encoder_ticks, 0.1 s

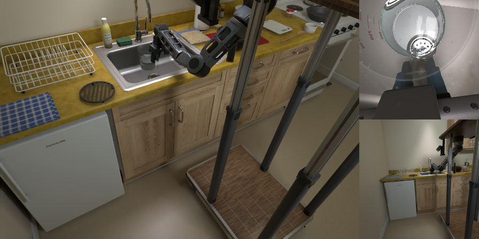R joints -84 40 77 96 -35 -88 -17, 786 300 887, 26 8 -96, 30 -96 0, 26. Torso joints 477. Camera -497 946 1723, 60 -40 -69, -53 -85 4
1094,2499,2928,3146,1653,1050,1852,26,477

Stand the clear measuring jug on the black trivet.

1056,2521,2900,3204,1630,994,1833,0,477
